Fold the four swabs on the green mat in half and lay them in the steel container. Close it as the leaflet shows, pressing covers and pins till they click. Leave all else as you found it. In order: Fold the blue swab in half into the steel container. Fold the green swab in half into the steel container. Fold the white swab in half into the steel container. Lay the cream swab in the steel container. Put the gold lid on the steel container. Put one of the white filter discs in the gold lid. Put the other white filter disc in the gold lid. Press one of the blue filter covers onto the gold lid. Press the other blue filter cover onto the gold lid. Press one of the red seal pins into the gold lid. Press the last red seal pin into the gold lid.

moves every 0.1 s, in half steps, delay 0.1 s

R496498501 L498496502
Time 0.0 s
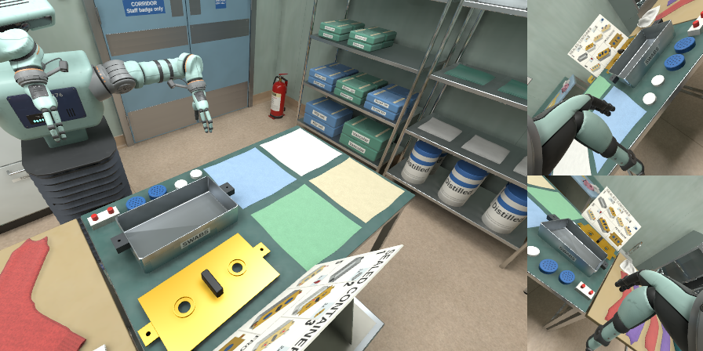C540 R368605413500600500555500416081t513490603i518589604m503590605e294551391 L451632476500600500445500584081t513510603i518411604m503410605e423612563

B501503501
R498496500 B503510502
B505520504
B508531506
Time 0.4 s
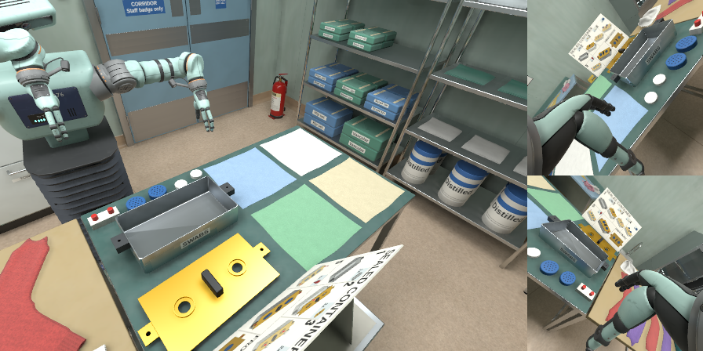C540 R371604414500600500555500417081t513490603i518589604m503590605e296551392 L453631477500600500445500583081t513510603i518411604m503410605e425612564

L507502505 B510540508
B512547510
B514553511
B515558511
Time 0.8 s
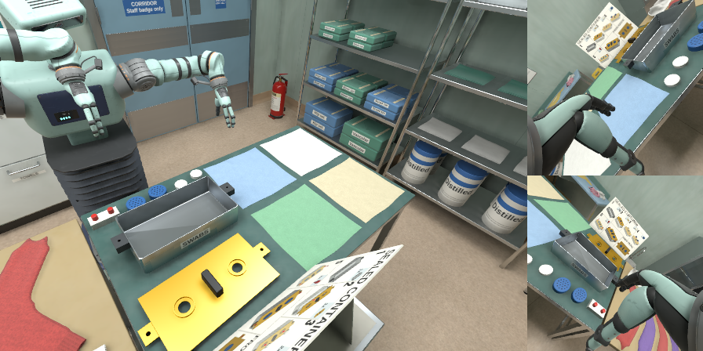C540 R392605423500600500558500418081t513490603i518589604m503590605e315551397 L473632488500600500443500582081t513510603i518411604m503410605e440612573

B515562512
B516563513
B516563513
B515561513
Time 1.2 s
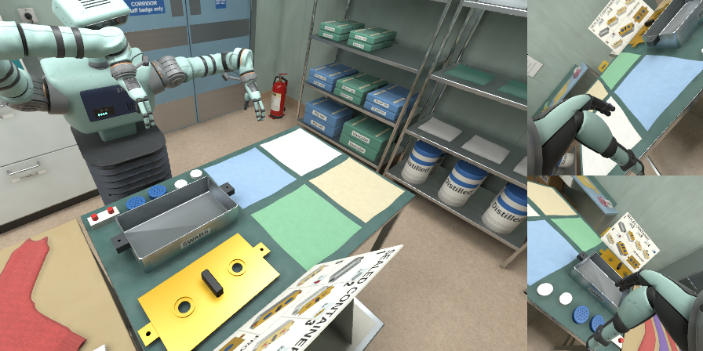C540 R422605436500600500561500420081t513490603i518589604m503590605e345551407 L500632504499600500439500580081t513510603i518411604m503410605e463612587

B515558512
B514553510
B512546509
B510538508
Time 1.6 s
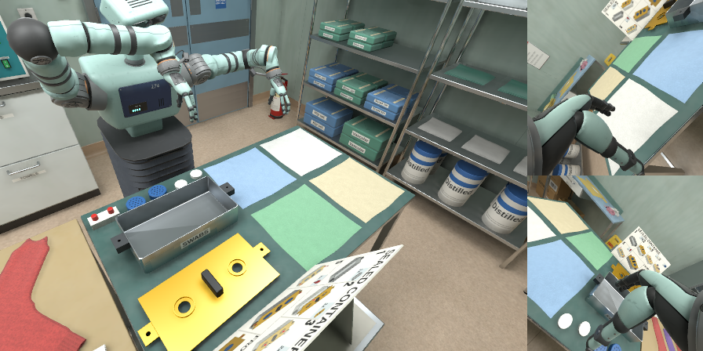C540 R449605448499600500563500423081t513490603i518589604m503590605e373551417 L524632519499600500437500577081t513510603i518411604m503410605e485612601

B507529506
B505519504
B503509502
hold
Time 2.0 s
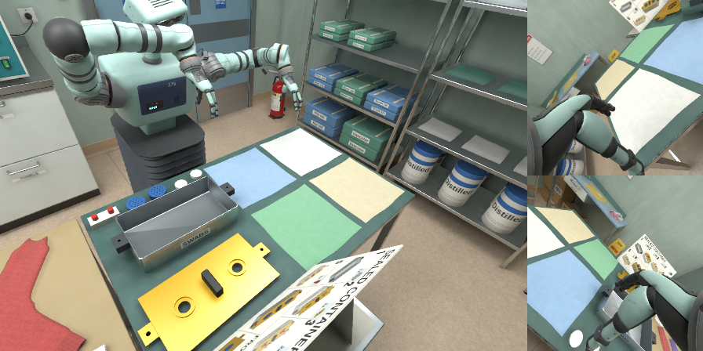C540 R460605455499600500565500424081t513490603i518589604m503590605e387551422 L535632527499600500435500576081t513510603i518411604m503410605e496612609

hold
hold
hold
hold
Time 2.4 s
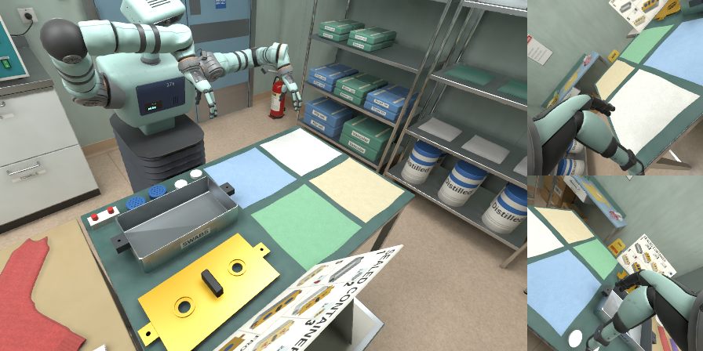C540 R459604454500600500565500424081t513490603i518589604m503590605e388551423 L534632526500600500435500576081t513510603i518411604m503410605e496612610

hold
hold
hold
hold
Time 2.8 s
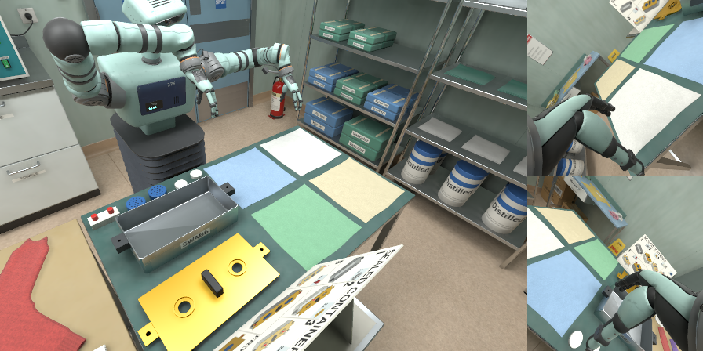C540 R460605454500600500565500424081t513490603i518589604m503590605e388551423 L534632526499600500435500576081t513510603i518411604m503410605e496612610

R501506496t500501500i500499500m500499500 L494500489t500499500i500501500m500501500
R505516493t500506501i500494501m500493500 L490506476t500494501i500506501m500507500
R508528487t500511501i500488501m500488500 L486510463t500489501i500512501m500512500
R511536482t500515501i500486501m500488500 L482512450t500485501i500514501m500512500
